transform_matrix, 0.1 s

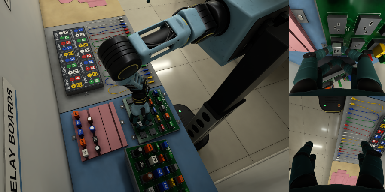R 460 82 1183, 0 0 -100, 0 100 0, 112, tips 19 -66 131, 19 66 131, -19 66 131, -19 -66 131. L 23 428 852, -48 16 -86, -22 -97 -6, 13, tips 18 14 129, 19 -15 130, -19 -5 127, -19 5 127. Base. Camera -224 670 1684, 39 -36 -85, -55 -83 10
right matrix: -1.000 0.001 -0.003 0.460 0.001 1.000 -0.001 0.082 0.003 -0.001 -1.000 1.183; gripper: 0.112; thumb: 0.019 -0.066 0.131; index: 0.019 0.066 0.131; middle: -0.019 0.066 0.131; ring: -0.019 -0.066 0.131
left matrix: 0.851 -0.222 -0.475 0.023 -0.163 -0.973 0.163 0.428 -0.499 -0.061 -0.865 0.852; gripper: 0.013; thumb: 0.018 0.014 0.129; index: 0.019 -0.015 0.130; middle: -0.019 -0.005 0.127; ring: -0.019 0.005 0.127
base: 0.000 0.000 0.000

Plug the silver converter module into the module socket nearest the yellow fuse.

right matrix: -1.000 0.002 -0.002 0.460 0.002 1.000 -0.002 0.083 0.002 -0.002 -1.000 1.183
left matrix: 0.849 -0.223 -0.479 0.020 -0.164 -0.973 0.162 0.431 -0.502 -0.059 -0.863 0.841; gripper: 0.000; thumb: 0.019 -0.019 0.108; index: 0.019 0.032 0.089; middle: -0.019 0.032 0.093; ring: -0.019 -0.032 0.092
